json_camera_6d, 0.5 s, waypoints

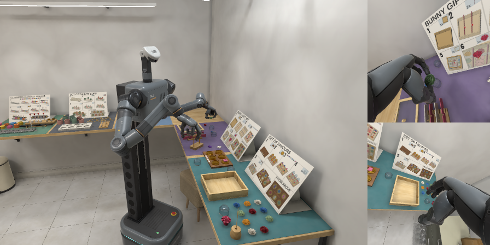R 35 76 1274, 0 94 34, 95 10 -28, 63, tips 17 7 124, 27 86 125, 6 86 125, -13 40 66. L 233 -35 1991, 0 93 37, -85 20 -49, 17, tips 17 -22 107, 26 -67 109, 6 -44 69, -13 -41 61. Base. Camera 871, -1 -94 -35
{"right": {"position": [0.035, 0.076, 1.274], "rotation": [0.300, -0.328, 0.896, 0.954, 0.104, -0.281], "gripper": 0.063, "thumb": [0.017, 0.007, 0.124], "index": [0.027, 0.086, 0.125], "middle": [0.006, 0.086, 0.125], "ring": [-0.013, 0.040, 0.066]}, "left": {"position": [0.233, -0.035, 1.991], "rotation": [0.523, 0.309, -0.794, -0.852, 0.195, -0.486], "gripper": 0.017, "thumb": [0.017, -0.022, 0.107], "index": [0.026, -0.067, 0.109], "middle": [0.006, -0.044, 0.069], "ring": [-0.013, -0.041, 0.061]}, "base": [0.000, 0.000, 0.000]}

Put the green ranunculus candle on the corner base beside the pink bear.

{"right": {"position": [0.034, 0.075, 1.275], "rotation": [0.300, -0.327, 0.896, 0.954, 0.104, -0.282], "gripper": 0.063, "thumb": [0.017, 0.007, 0.124], "index": [0.027, 0.087, 0.125], "middle": [0.006, 0.086, 0.125], "ring": [-0.013, 0.040, 0.066]}, "left": {"position": [0.232, -0.035, 1.991], "rotation": [0.523, 0.308, -0.795, -0.852, 0.195, -0.485], "gripper": 0.015, "thumb": [0.017, -0.024, 0.106], "index": [0.025, -0.064, 0.108], "middle": [0.006, -0.044, 0.070], "ring": [-0.013, -0.041, 0.061]}, "base": [-0.002, 0.000, 0.235]}
